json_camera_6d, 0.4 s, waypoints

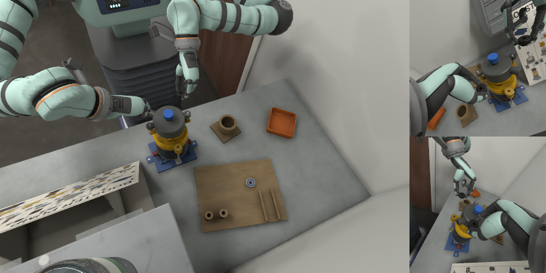R -165 -59 564, -9 14 99, 100 -1 10, 9, tips 15 25 104, 12 55 105, 5 37 53. L -67 -123 644, -35 57 74, -53 -77 35, 9, tips 12 -25 104, 13 -55 105, 5 -38 53. Base. Camera 760, 8 -45 -89
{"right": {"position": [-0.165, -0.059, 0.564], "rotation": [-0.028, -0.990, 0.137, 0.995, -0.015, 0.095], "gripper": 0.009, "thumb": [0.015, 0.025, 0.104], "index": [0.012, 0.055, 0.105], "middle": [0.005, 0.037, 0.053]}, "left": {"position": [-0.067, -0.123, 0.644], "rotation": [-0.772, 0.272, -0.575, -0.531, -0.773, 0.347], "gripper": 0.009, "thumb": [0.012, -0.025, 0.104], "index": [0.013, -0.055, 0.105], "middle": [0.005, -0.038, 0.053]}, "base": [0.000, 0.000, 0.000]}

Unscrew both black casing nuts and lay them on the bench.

{"right": {"position": [-0.209, -0.051, 0.608], "rotation": [0.222, -0.965, 0.139, 0.975, 0.220, -0.027], "gripper": 0.000, "thumb": [0.015, 0.038, 0.100], "index": [0.014, 0.042, 0.101], "middle": [0.005, 0.038, 0.053]}, "left": {"position": [-0.088, -0.120, 0.728], "rotation": [-0.857, 0.114, -0.503, -0.347, -0.849, 0.398], "gripper": 0.000, "thumb": [0.014, -0.040, 0.099], "index": [0.015, -0.040, 0.101], "middle": [0.005, -0.038, 0.053]}, "base": [0.000, 0.000, 0.000]}
